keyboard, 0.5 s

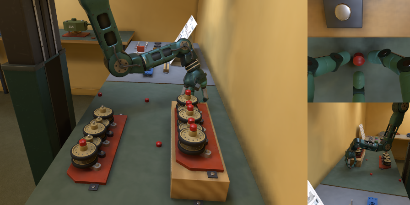R 174 473 905, -1 100 -1, -83 0 55, 30, tips 0 -23 152, 20 12 152, -20 12 152. Base. Camera 500, 1 46 89, 100 -2 0

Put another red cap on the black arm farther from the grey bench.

> f10 x15 thumb 0 7 0 index -8 -5 1 middle 7 -4 0
